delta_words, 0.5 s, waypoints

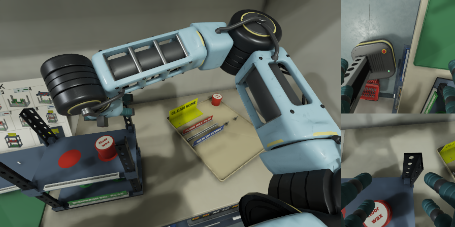R -160 301 325, -12 78 62, 98 1 17, 60, tips 19 -38 131, 19 38 131, -19 38 131, -19 -38 131. L -489 381 -59, 8 100 3, -38 0 93, 112, tips 19 67 131, 19 -66 131, -19 -66 131, -19 66 131. Base. Head -32 44. Camera 1486, 0 70 72, 100 0 0

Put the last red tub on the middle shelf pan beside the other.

R right 135 up 54 away 125 tipaway 4 cw 4 close 1t500499500i500500500m500501500r500499500 L right 0t500500500i500500500m500499500r500500500 B500500500
